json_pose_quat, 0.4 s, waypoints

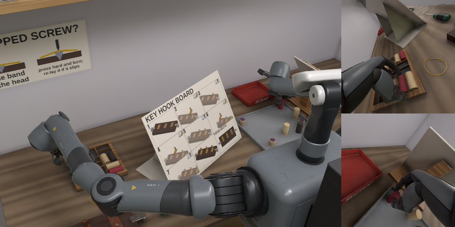R 629 -452 812, 0 0 -100, 27 -96 0, 10, tips 17 27 124, 25 63 125, 6 44 75, -13 40 66. L 583 471 802, -1 1 -100, -21 98 1, 33, tips 16 -12 124, 26 -76 125, 6 -45 64, -13 -42 57. Base. Camera -441 627 1793, 72 -35 -60, -43 -90 1
{"right": {"position": [0.629, -0.452, 0.812], "rotation": [0.001, 0.990, 0.139, -0.002], "gripper": 0.010, "thumb": [0.017, 0.027, 0.124], "index": [0.025, 0.063, 0.125], "middle": [0.006, 0.044, 0.075], "ring": [-0.013, 0.040, 0.066]}, "left": {"position": [0.583, 0.471, 0.802], "rotation": [0.002, 0.107, -0.994, -0.006], "gripper": 0.033, "thumb": [0.016, -0.012, 0.124], "index": [0.026, -0.076, 0.125], "middle": [0.006, -0.045, 0.064], "ring": [-0.013, -0.042, 0.057]}, "base": [0.000, 0.000, 0.000]}

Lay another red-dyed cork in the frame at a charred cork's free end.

{"right": {"position": [0.629, -0.451, 0.851], "rotation": [-0.001, 0.990, 0.139, -0.003], "gripper": 0.000, "thumb": [0.018, 0.038, 0.121], "index": [0.024, 0.054, 0.122], "middle": [0.006, 0.044, 0.069], "ring": [-0.013, 0.040, 0.061]}, "left": {"position": [0.582, 0.469, 0.859], "rotation": [0.002, 0.106, -0.994, -0.006], "gripper": 0.039, "thumb": [0.017, -0.008, 0.124], "index": [0.027, -0.083, 0.125], "middle": [0.006, -0.044, 0.072], "ring": [-0.013, -0.040, 0.065]}, "base": [0.000, 0.000, 0.001]}
